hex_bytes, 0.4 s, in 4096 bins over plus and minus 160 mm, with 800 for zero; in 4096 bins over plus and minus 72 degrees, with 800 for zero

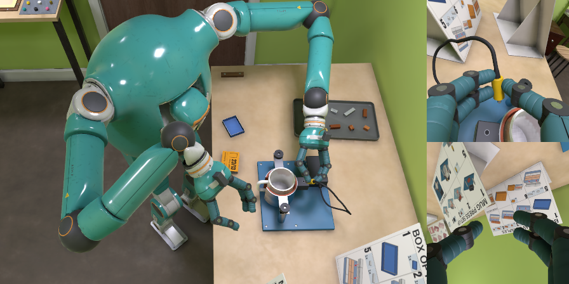R 47 886 379, 56 71 -42, 59 1 81, 36, tips 0 -27 146, 12 26 147, -12 26 147. L 270 1088 580, -8 44 -89, -97 -25 -3, 6, tips 0 12 145, 12 -11 146, -12 -11 147. Base. Camera 1262, -1 84 55, 100 2 0

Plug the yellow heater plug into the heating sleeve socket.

800800800800800800B6D80080080080080080080080080079F75681475F93E8FCFFF800800800800800800800800800800800800
